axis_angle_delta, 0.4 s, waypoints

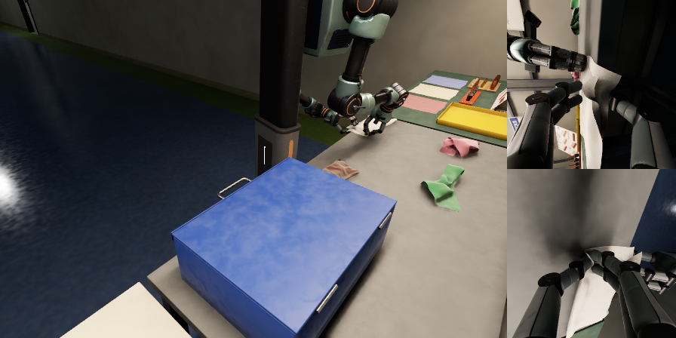R 364 -117 840, 2 39 -92, -42 84 35, 0, tips 0 -8 146, 12 6 148, -12 7 147. L 367 -15 826, 27 -95 -18, -5 17 -98, 30, tips 0 26 146, 12 -21 146, -12 -21 146. Base. Camera -818 -921 1458, 46 71 -54, 84 -54 0

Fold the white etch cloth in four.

right position: -0.1 0.1 -0.1; thumb: 0.0 2.0 -1.0; index: 0.0 -1.8 -0.9; middle: 0.0 -1.7 -0.8
left position: 0.0 0.2 0.4; gripper: 2.3; thumb: 0.0 0.0 0.0; index: 0.0 0.8 0.0; middle: 0.0 0.8 0.0
base: 0.0 0.0 0.0
